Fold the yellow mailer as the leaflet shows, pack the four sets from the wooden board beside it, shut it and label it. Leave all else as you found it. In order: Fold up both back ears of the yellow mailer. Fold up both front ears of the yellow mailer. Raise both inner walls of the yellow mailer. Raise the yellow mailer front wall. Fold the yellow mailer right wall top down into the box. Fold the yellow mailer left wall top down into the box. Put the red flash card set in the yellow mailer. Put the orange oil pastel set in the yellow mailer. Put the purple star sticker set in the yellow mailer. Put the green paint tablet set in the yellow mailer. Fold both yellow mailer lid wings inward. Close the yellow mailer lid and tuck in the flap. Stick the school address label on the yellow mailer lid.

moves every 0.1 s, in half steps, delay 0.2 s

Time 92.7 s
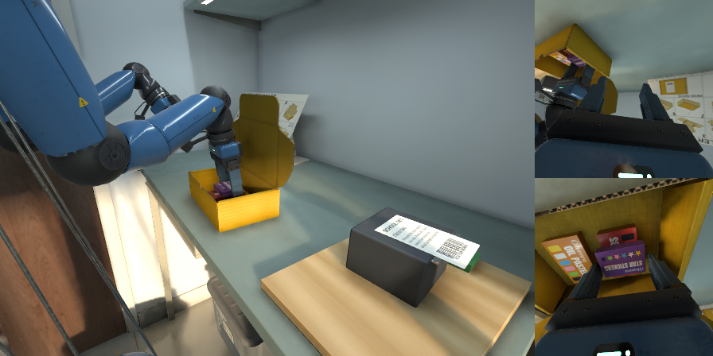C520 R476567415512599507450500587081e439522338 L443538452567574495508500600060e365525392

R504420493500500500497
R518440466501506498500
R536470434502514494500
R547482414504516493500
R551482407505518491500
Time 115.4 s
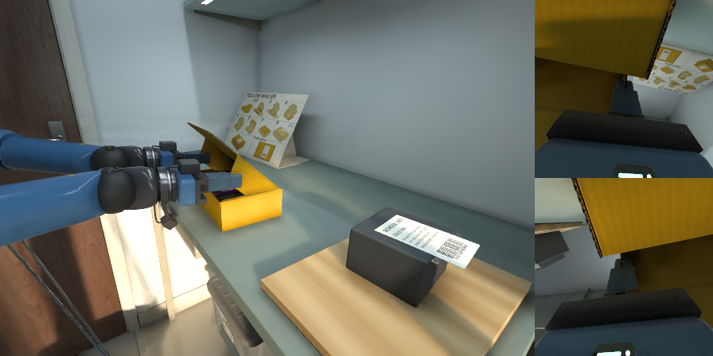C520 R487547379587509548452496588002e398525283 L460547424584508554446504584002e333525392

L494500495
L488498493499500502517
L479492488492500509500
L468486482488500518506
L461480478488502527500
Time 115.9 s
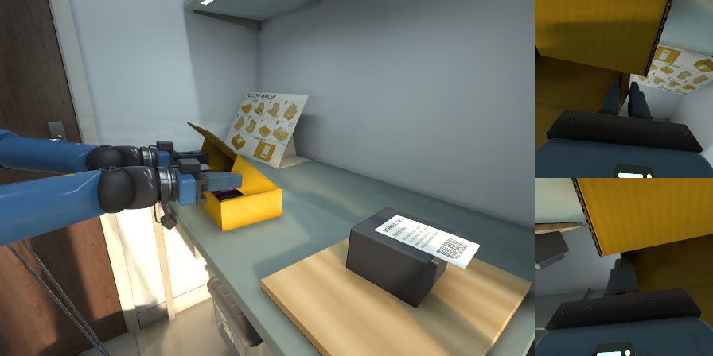C520 R487547379587509549452496587002e398525283 L458547422584510554446504584020e332525392

L455478479492506532508
L456476482499510533500
L459476487507512532507
L464476494513514531500
L467476496517514530507
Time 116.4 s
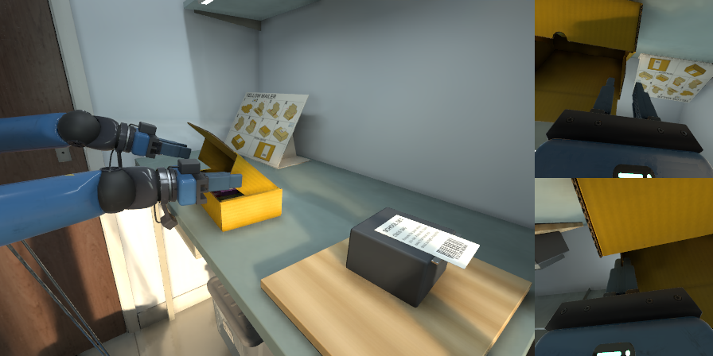C520 R487547379587509549452496587002e398525283 L447541417580535548450495586040e321522393

L470476496518516528500
L477476494517516527506
L488474493517516527500
L500470487516518528504
L510468482514520527500
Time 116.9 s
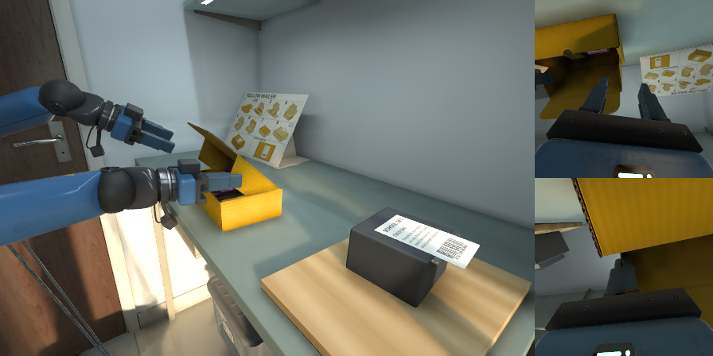C520 R487547379587509548452496587002e398525283 L439535415575550544468470590054e316520393

L518468481512520526505
L522466479511520527500
L523466478513520529504
L522466479514522527500
L522468479511522527504
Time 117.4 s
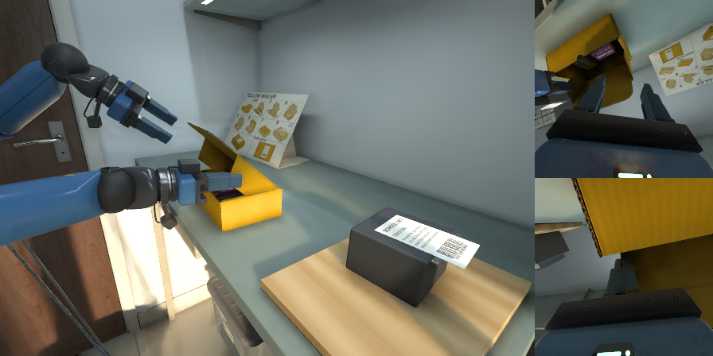C520 R487547379587509548452496587002e398525283 L442526410568563537495453588067e329524393

L522466479511520527500
L522466479511520527504
L528470482512522526500
L534474484512524526500
L544482487512524523500
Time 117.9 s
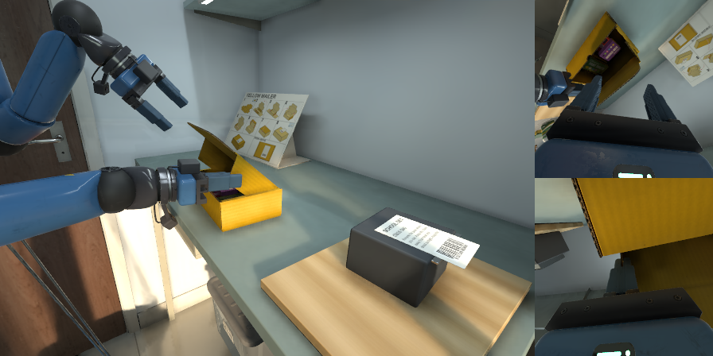C520 R487547379587509548452496587002e398524283 L449517404558575532526446580075e353527391

L554490490512526520500
L562498494510528519500
L565500496510528519503
L565500496512528517500
L565502494512528517500
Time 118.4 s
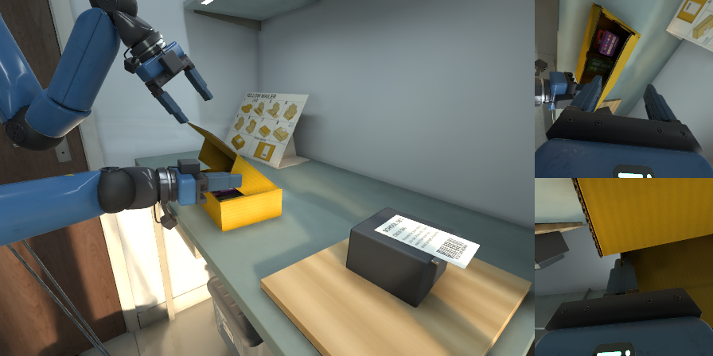C520 R487547379587509549452496587002e398524283 L463514401549583528555446564075e376523389

L547510490510524513500
L523520488507518511500
L500524487503510505500
L489522488500504503500
L486524491497500503500
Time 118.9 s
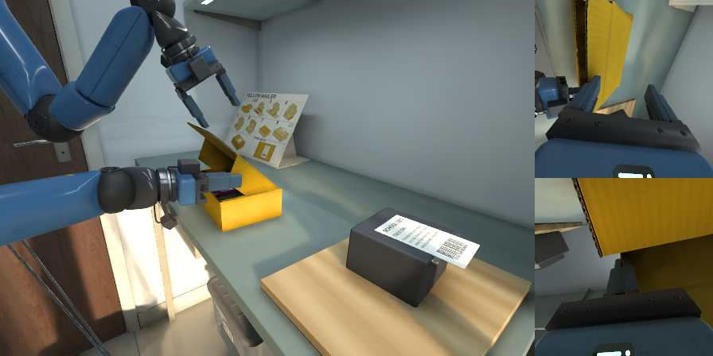C520 R487547379587509549452496587002e398524283 L475517399542587526574450545078e389518389

L488528493495500506500
L491530495495500509500
L493532496495500509500
L496532499
L497534500497498503500
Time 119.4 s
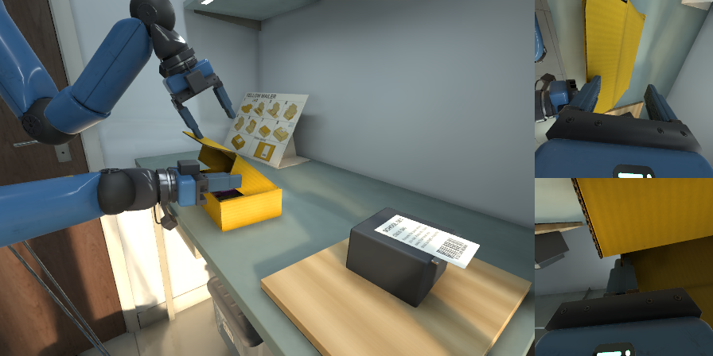C520 R486548379587508549452496587002e398524283 L472523397538590523577456546077e386519389

L502532501
L503532503
L506530505
L509530505
L506520505
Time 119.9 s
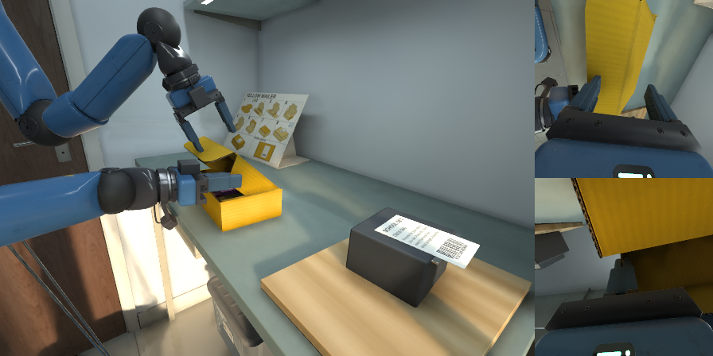C520 R487548379587509549452496587002e398525283 L472531397536591521578458547078e384520389

L503510503
hold
hold
R500500500500500500510
R498500499500500500514
R493498496
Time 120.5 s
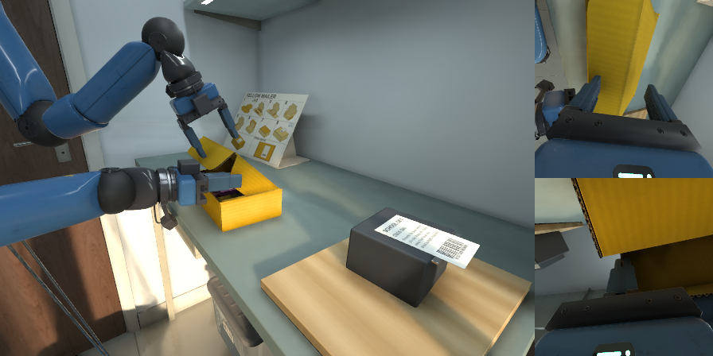C520 R487548379587509549452496587002e398525283 L473534398536591521578458547078e383521389

R486498491499500502500
R473494483496500507500
R467492471493500515495
R488494454492496516500
R516496443493492515494
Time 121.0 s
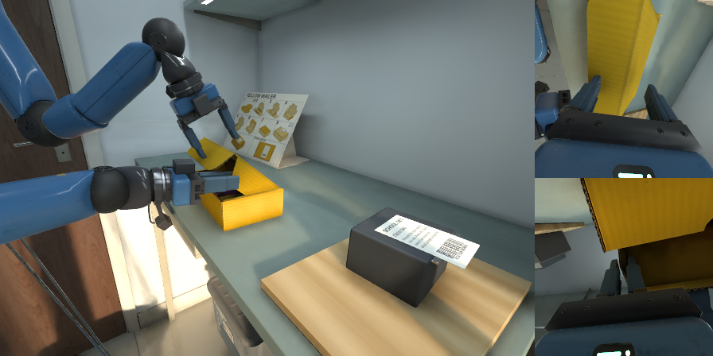C520 R484547377587511548452496588016e397524279 L473534398536591521578458547078e383521390

R526500449493492515500
R520500470491490514500
R514500483493490512500
R513500487494490513500
R514500486493490515500 L502502501
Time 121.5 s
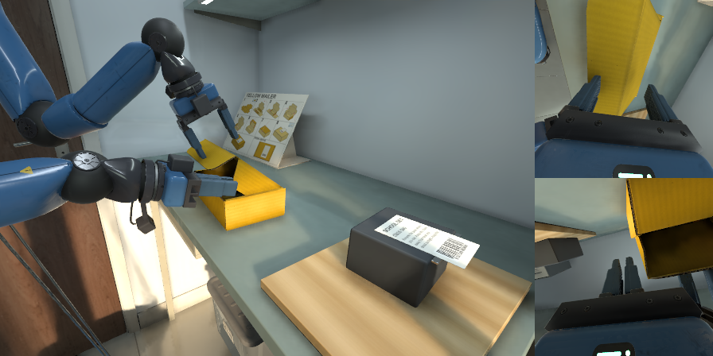C520 R485546365581527552447495585010e386521275 L473534398536591521578458547078e383521390

R516500487493488518503
R515500489492486519497
R518500494491484524500
R524502499490484528500
R529502508490486531500
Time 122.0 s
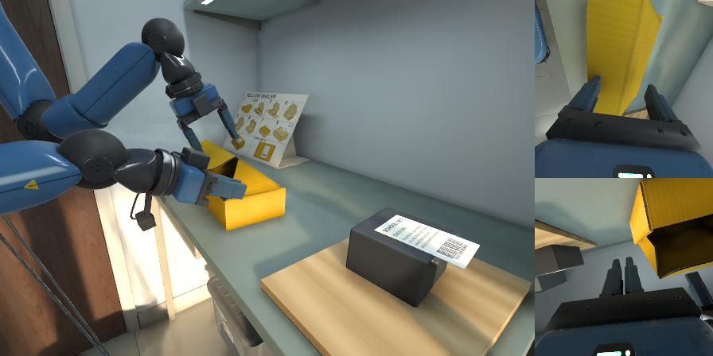C520 R489546361570542558439492579010e382521283 L473534398536591521578458547078e383521390

R532504518488490534500
R534504525488492534500
R532504527489494535495
R532504527488494537500
R532502527486494535500
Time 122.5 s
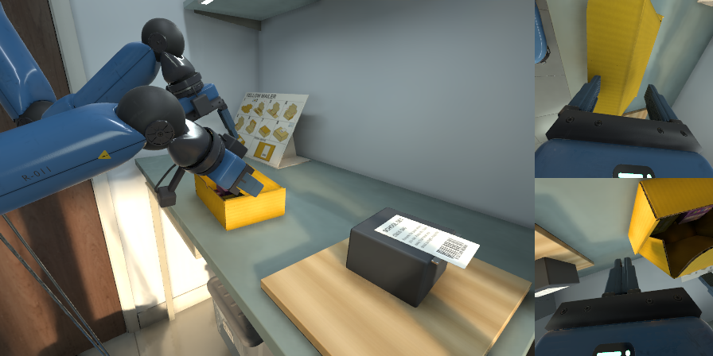C520 R497547364547565560434481573004e399526296 L473534398536591521578458547078e383521390

R532500527488494534500
R531500525489494535500
R531502528489492535500
R530504535491492534500
R526510557492492532500
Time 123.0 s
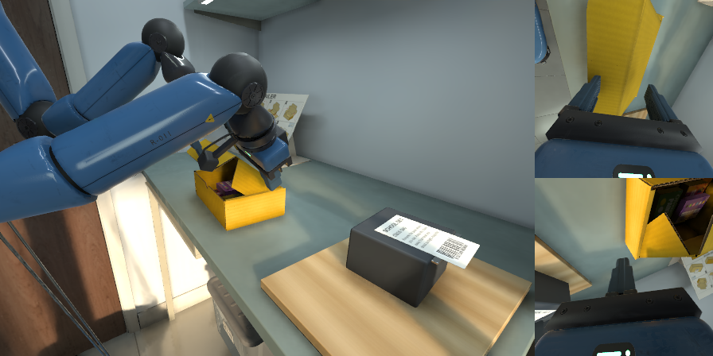C520 R506547372519582554439467572000e426524308 L473534398536591521578458547078e383521389

R519520581493490531500
R515526592496488527500
R512526595497490526500
R503524591498490524500
R490522588501490521500
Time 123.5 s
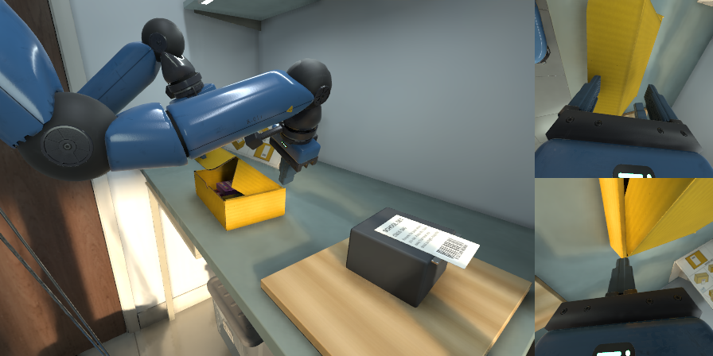C520 R512551389489587548444454569000e449513323 L473534398536591521578458547078e383521389

R474522582502492520500
R451522576504492517500
R439518559504492511500
R443514526502496507500
R456510500
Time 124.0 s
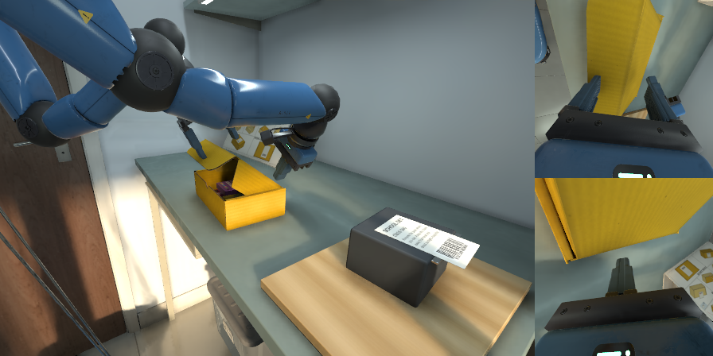C520 R507558412466582546449443564000e462496339 L473534398536591521578458547078e383521390

R477506494502500501500
hold
hold
L503512503497500503486
L503524503496500507469
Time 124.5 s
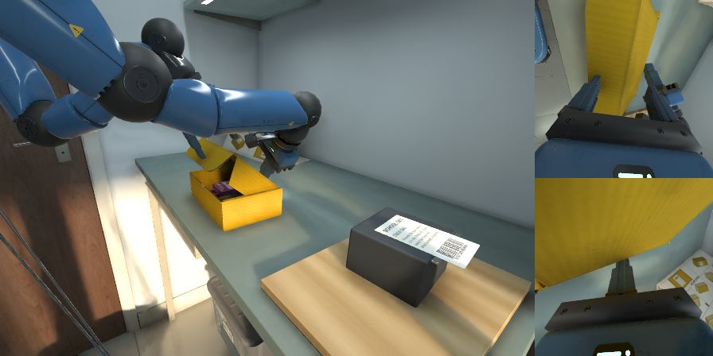C520 R498559415463580547450440563000e457500339 L473534398535591521578459547079e383521390

L503530503495500509500
L506528502494500508466
L504526501500500500500
L502524501507500488493
L497526497512502482500
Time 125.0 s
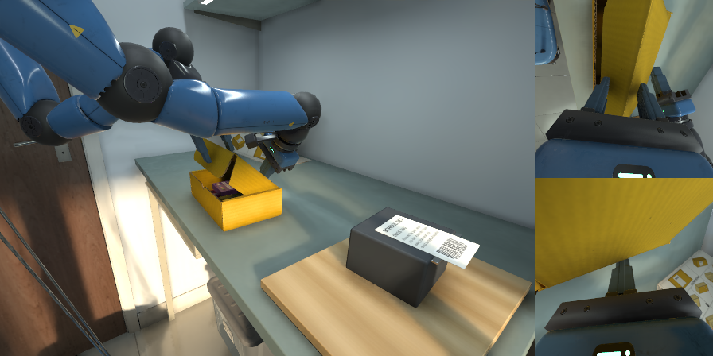C520 R498559416463580547450440563000e457500339 L473540398529594517580466549044e385520390

L497526497514502480500
L496524499512500479497
L496522499512500479500
L494524498512500482500
L496524499511500483500
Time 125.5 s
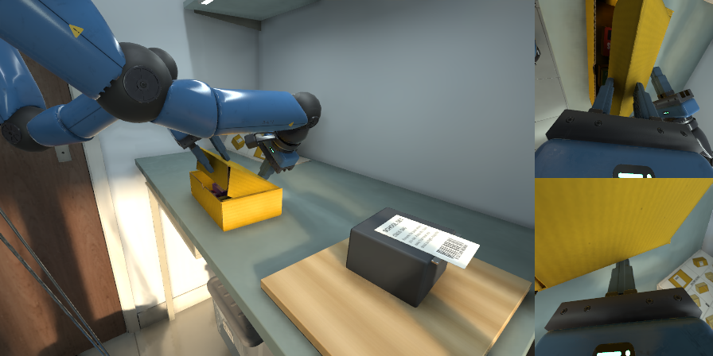C520 R498559416463580547450440563000e457500339 L472545397543587526574450545036e373524389

L496524499511500483500
L497524497510500485500
L498516499505502491500
L500506500503502497500
L502502501
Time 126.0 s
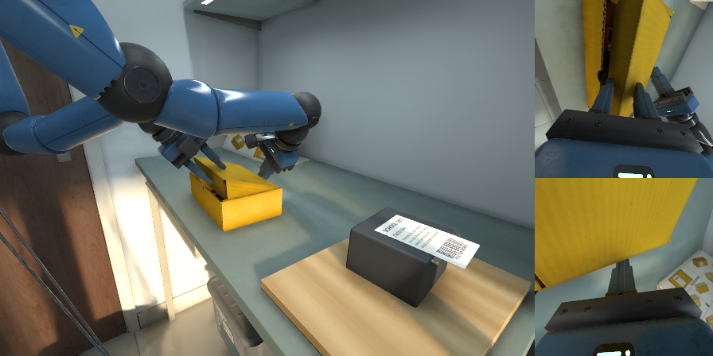C520 R498559415463580547450440563000e457500339 L471551396556576534565435540036e361526390

hold
L502502501499500502504
L500502500493500512500
L497500500485500524516
L494502498482500532500
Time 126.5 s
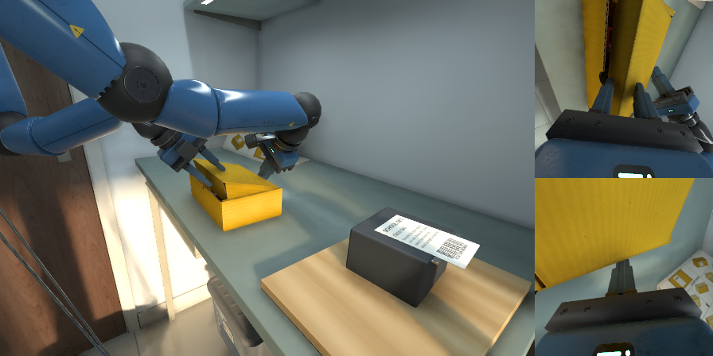C520 R498559415463580547450440563000e457500339 L470552396557575534564434539036e360526390

L489504494482500532529
L486504491483500530500
R501498498 L485506490484500529504
R508494499 L486512491489500520500
R520490498 L488522493494500511500
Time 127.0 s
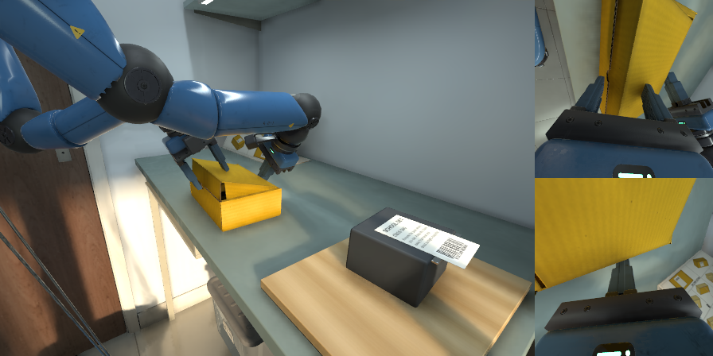C520 R497560415462580546450440563000e457500339 L468553395535591521578459547067e372524390

R525486492 L491526495
R530482486 L494526498
R528482484 L496526499
R523484485 L497526497
R513490490 L498516499
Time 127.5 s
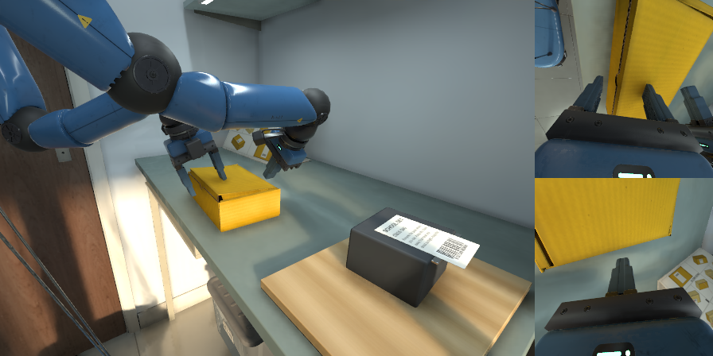C520 R503557414463580546450441563000e461497340 L466558393526595516581469549070e374524390

R505496497
hold
hold
hold
hold
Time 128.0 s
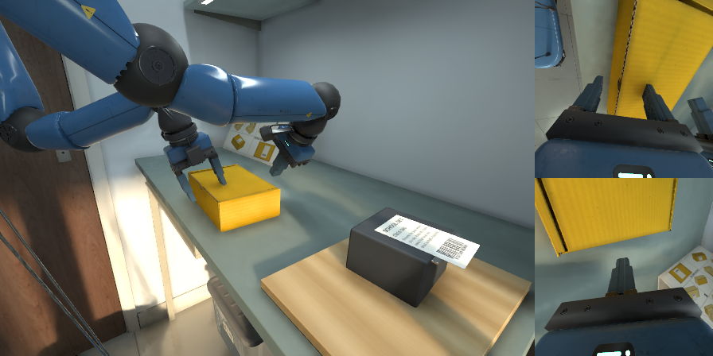C520 R506555412463580546450441563000e463495339 L466560393527595517581468549070e372524390

R506480489 L498496499
R513460475 L498486499
R512450450504506501500 L503472500497498500500
R504450429510512500510 L503462500498494499497
R490470411514518499507 L503466500497488497497
R479488405518524500508 L504472501495482496500
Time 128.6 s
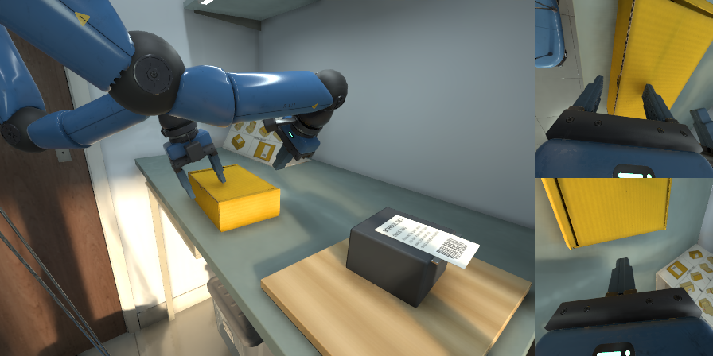C520 R508548406464580548451440563000e462499335 L466557393526595516581469550070e373524390

R478498404521526499500 L503478503495480496500
R484500406521528499505 L506480502498482496500
R494502410523530501500 L506484502498482496500
R503502414524530499503 L506486502495480496496
R509502417523530498500 L506486502495480496500
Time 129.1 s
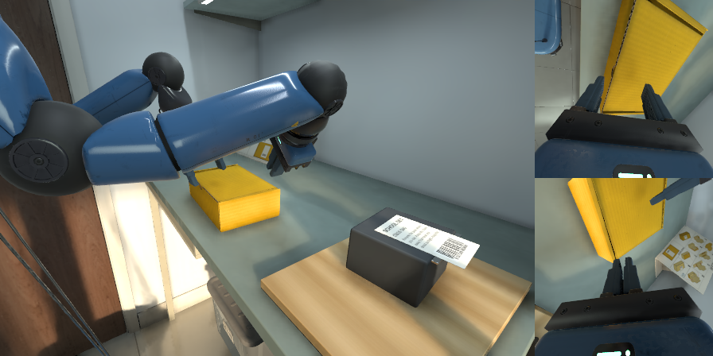C520 R505543381478571567464430562008e444517314 L467550394527595517571468563067e377523389

R513500418521528499500 L507486504495480496500
R518498419521528499500 L505486504495480496500
R522498423523530498505 L505488504495482496497
R527500426523530498500 L506488502497482495500
R531500427521530499500 L506488502498480496500
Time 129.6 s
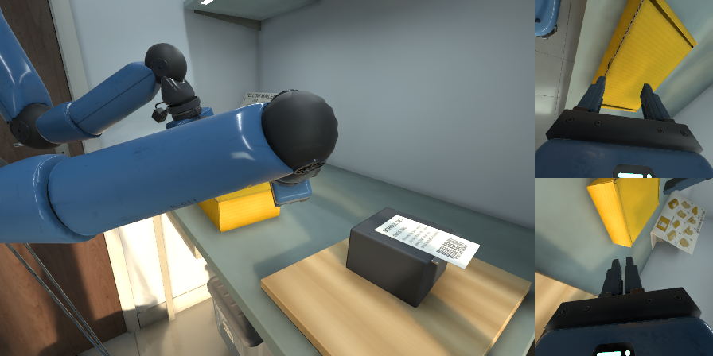C520 R507543358500555584480418553011e429524301 L468546394527595518557469576063e379522389

R537500430521530499500 L504488501497480497500
R543500432523530498505 L506488502495482496496
R549498434523530498500 L506488502495482496500
R550498435521530499500 L505488504495480496500
R555498439521530499500 L505490504495480496500
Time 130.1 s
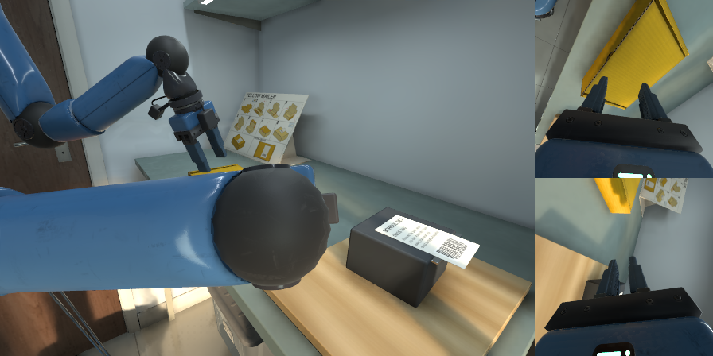C520 R517543338526536590491408539021e423525297 L470543395527594520541470586056e382521389

R559498440523530498505 L506488502495480496497
R565498442523530498500 L506488502495480496500
R570498446521530499500 L506488502498482496500
R579500451521530499500 L506488502498482496500
R585498456520530498504 L504488501495480496496
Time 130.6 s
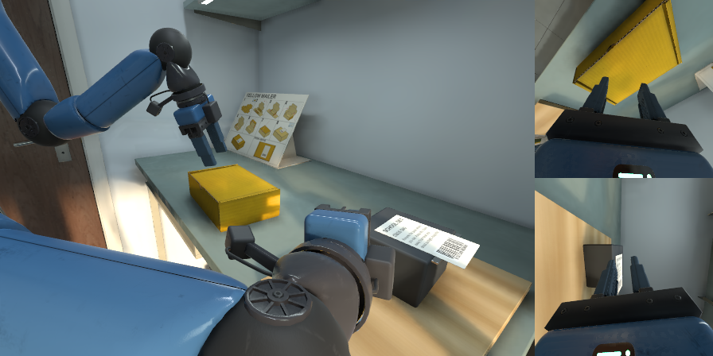C520 R533543321551516585498402519026e427524294 L472540396527594521523473594053e384520389

R582498464518526500500 L505488504495480496500
R571500473516522500500 L505490504495482496500
R543500486508514499500 L503494503
L500496500
R499498502
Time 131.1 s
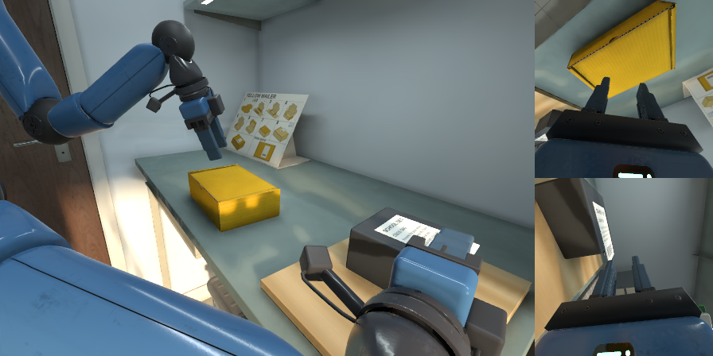C520 R554543309570501571501400501030e439520290 L473537396527594522505476597049e387519389

hold
hold
R500500500
R502510501
R505524504
